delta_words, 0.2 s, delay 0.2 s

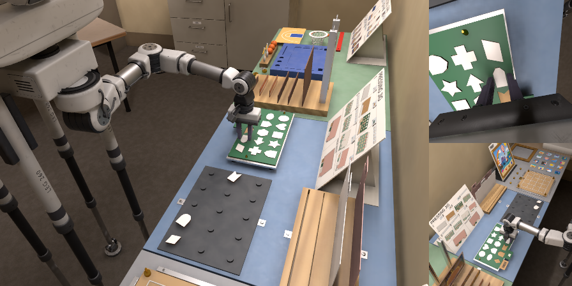R 57 747 954, 0 100 0, -93 0 36, 28. Base. Camera 786, -5 63 78, 100 8 0

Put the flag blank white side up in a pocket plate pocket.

R left 13 up 31 near 52 cw 6 open 6 B500500500
